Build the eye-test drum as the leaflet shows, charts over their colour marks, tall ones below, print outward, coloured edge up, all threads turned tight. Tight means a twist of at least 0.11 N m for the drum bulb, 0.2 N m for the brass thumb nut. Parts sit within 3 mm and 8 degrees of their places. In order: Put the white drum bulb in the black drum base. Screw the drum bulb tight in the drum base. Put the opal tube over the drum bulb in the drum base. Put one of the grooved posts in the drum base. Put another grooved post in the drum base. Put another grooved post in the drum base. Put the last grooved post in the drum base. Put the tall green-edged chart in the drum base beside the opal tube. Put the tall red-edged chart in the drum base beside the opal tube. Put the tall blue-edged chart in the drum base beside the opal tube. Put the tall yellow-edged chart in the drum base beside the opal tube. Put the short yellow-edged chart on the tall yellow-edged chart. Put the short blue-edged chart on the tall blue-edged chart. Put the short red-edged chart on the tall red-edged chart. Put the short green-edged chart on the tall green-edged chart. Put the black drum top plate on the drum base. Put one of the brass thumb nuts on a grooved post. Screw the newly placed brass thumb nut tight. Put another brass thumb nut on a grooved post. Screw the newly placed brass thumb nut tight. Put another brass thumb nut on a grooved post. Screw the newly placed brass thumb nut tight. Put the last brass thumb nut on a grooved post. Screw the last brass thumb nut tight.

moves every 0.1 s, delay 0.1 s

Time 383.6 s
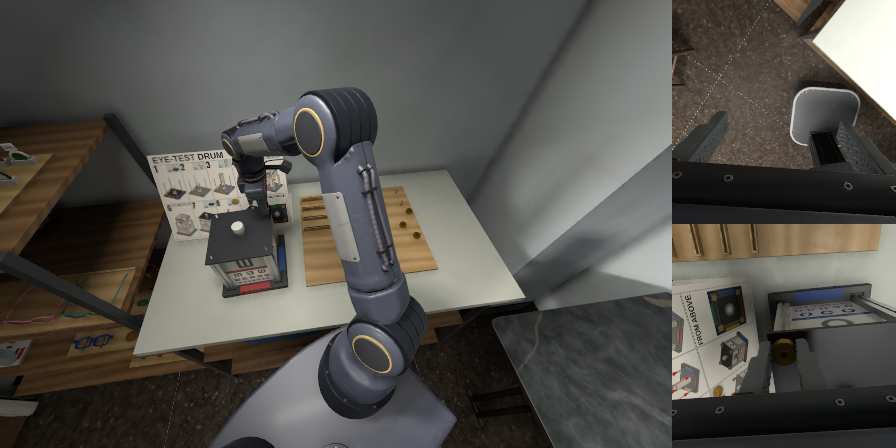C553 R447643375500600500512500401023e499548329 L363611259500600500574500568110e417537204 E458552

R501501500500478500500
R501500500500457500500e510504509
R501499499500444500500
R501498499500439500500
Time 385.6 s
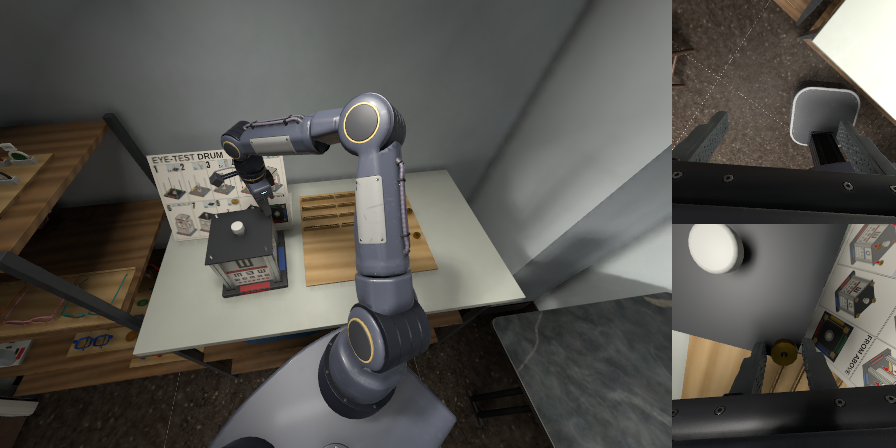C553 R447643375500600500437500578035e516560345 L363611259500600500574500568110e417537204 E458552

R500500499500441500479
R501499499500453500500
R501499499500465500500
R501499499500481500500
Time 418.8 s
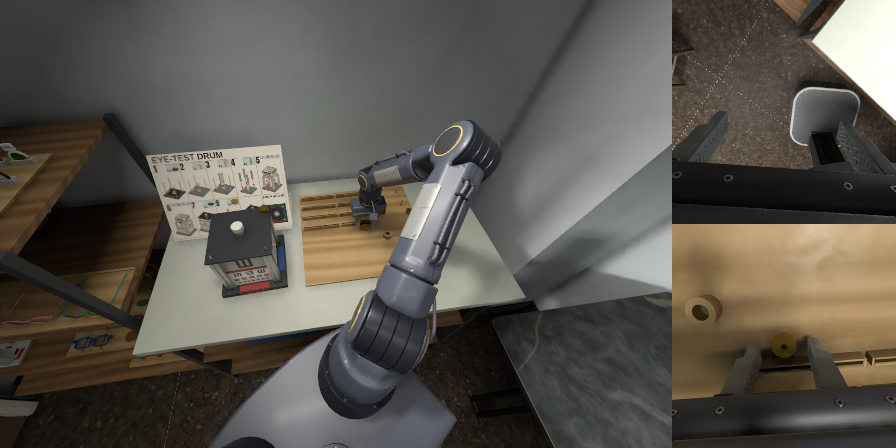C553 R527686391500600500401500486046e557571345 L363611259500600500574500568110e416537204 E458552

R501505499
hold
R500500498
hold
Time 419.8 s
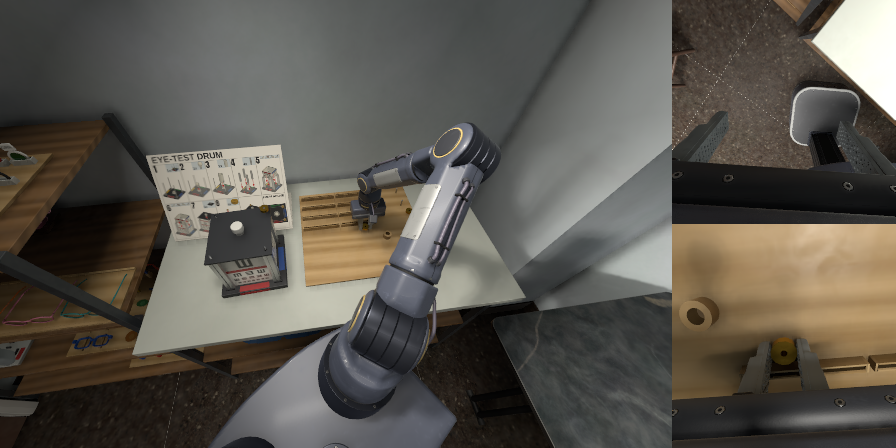C553 R526685391500600500401500486025e558573345 L363611259500600500574500568110e416537204 E458552

R479452488500495500500
R469452483500491500500
R461456479500488500500
R456463476500486500500
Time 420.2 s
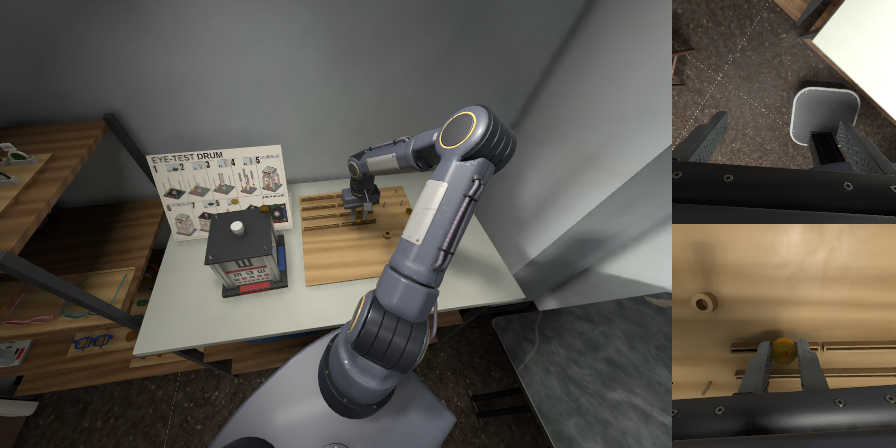C553 R517667386500600501403501477025e555561338 L363611259500600500574500568110e416537204 E458552

R454468474499484500500
R451471473499483500500
R450473473500483501500
R450476472500483501500
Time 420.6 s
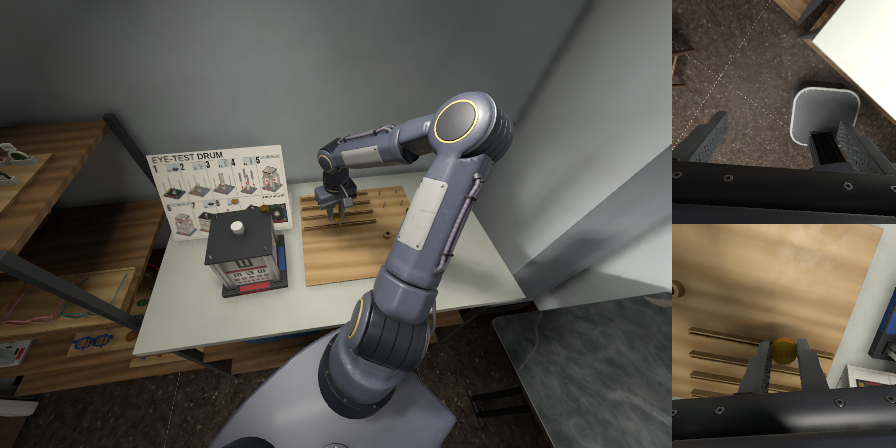C553 R497654376501600500410501455025e549554333 L363611259500600500574500568110e416537204 E458552

R449478472500483500500e484500507
R448480471500483500500e481504512
R447482472500483500500
R448482472499484500500
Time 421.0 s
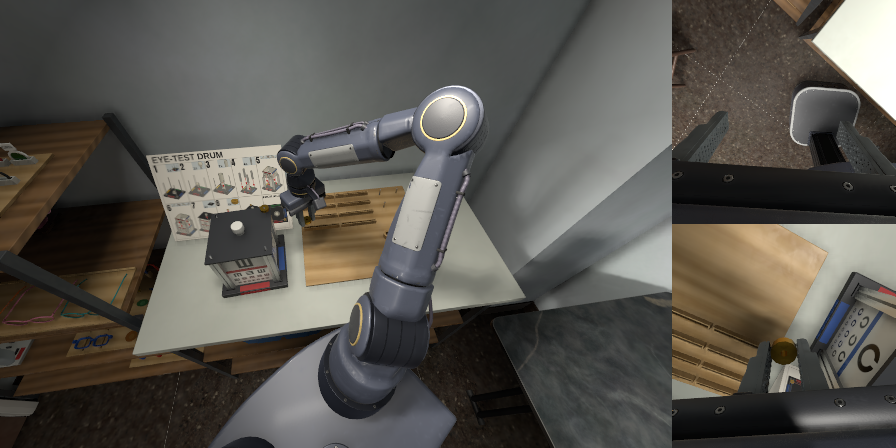C553 R476645364500600501424501435025e542553335 L363611259500600500574500568110e417537204 E458552

R447482471500483500500
R448483471500483501500
R447483471500483501500
R448483472500484500500
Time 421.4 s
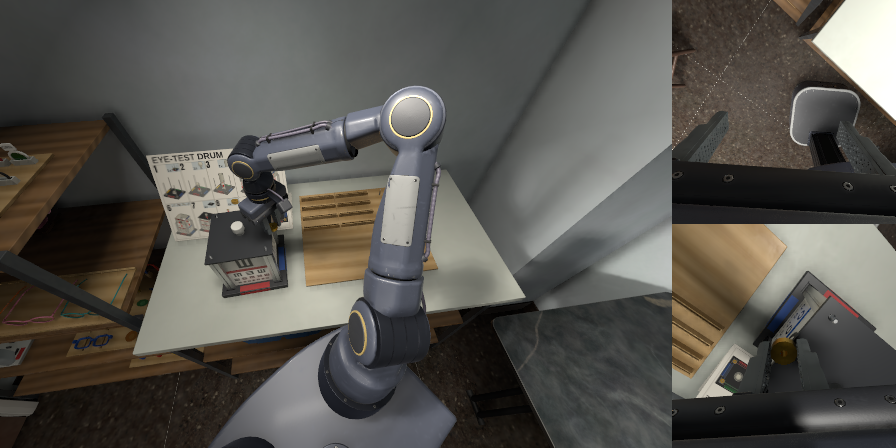C553 R454638353500600500442500419025e530555341 L363611259500600500574500568110e417537204 E458552

R447483471500484500500
R448486471500485500500
R449490472500488501500
R456498475500492501500
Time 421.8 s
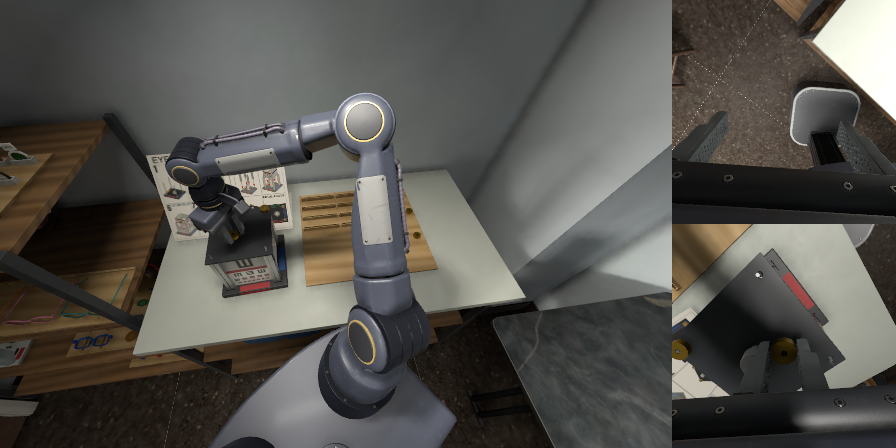C553 R433632341501600500461501408025e512559344 L363611259500600500574500568110e417537204 E458552

R465506480500495500500e463515501
R478515487
R488518493
R497513498500500501500
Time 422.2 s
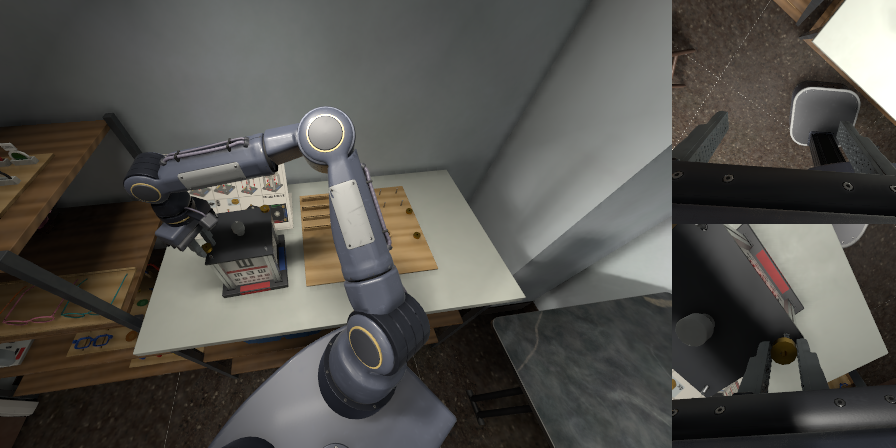C553 R420636334501600500467501406025e497565345 L363611259500600500574500568110e417537204 E458552

R500504499
hold
hold
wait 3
R502499500
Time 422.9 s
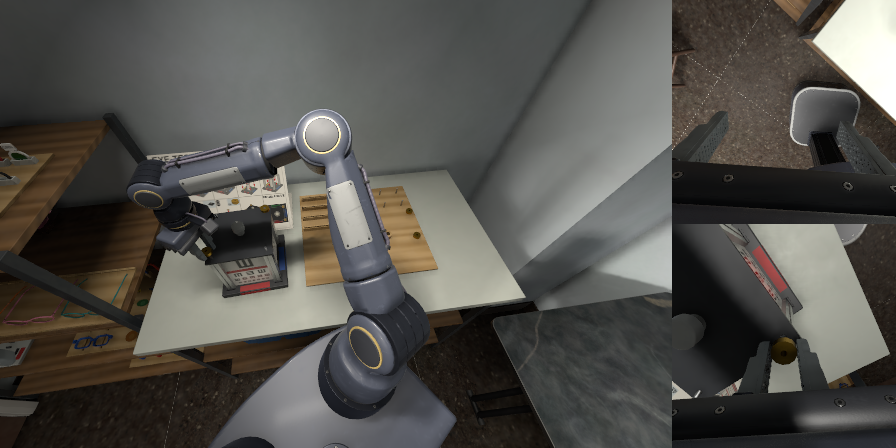C553 R419638334500600500467500406025e495566345 L363611259500600500574500568110e417537204 E458552

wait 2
R501499500
hold
R501500500
R502502499
R502504499
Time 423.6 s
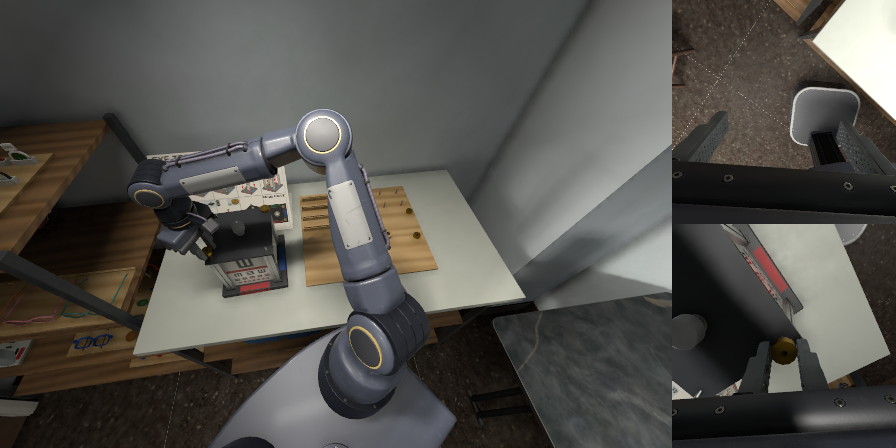C553 R419638334500600500467500406025e495566345 L363611259500600500574500568110e417537204 E458552

R501504499
R501504499
R501504499
R501505500
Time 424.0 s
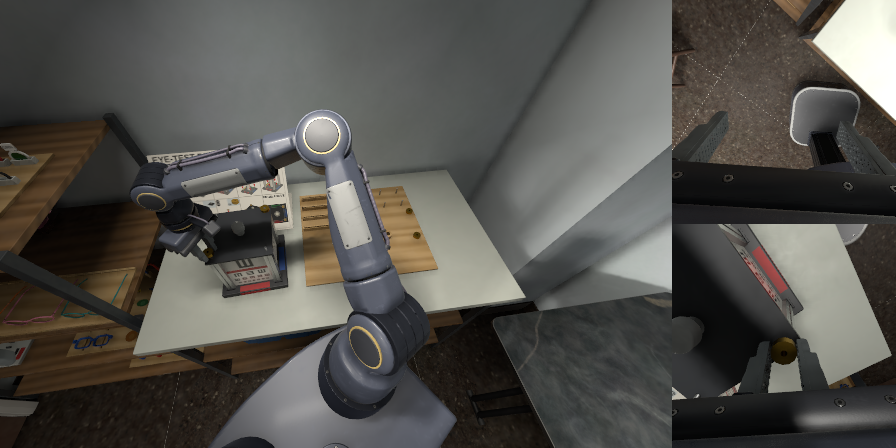C553 R419640334500600500467500406025e495567345 L363611259500600500574500568110e417537204 E458552

R501505500
R502504500
R502503499
R501502499
